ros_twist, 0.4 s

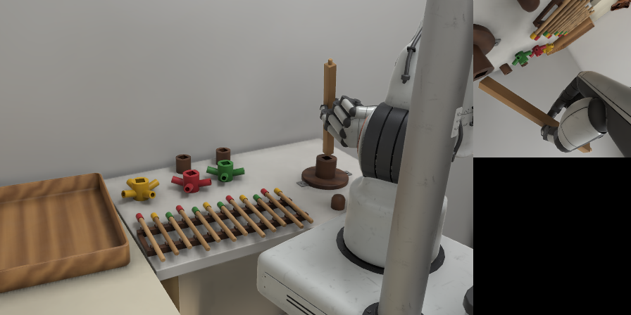R 447 -302 225, 96 -18 24, 23 94 -24, 4, tips 22 49 176, 22 85 178, 10 64 89, -14 60 80, -31 60 73. Base. Camera -327 658 617, 70 -59 -40, -64 -77 2

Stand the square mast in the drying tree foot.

twist: {linear: {x: 0.000, y: -0.001, z: -0.012}, angular: {x: 0.00, y: -0.02, z: 0.03}}
gripper: {position: 0.000}
thumb: {thumb_x: 0.000, thumb_y: 0.000, thumb_z: 0.000}
index: {index_x: 0.000, index_y: 0.000, index_z: 0.000}
middle: {middle_x: 0.000, middle_y: 0.000, middle_z: 0.000}
ring: {ring_x: 0.000, ring_y: 0.000, ring_z: 0.000}
little: {little_x: 0.000, little_y: 0.000, little_z: 0.000}
cmd_vel: {linear: {x: 0.000, y: 0.000}, angular: {z: 0.000}}
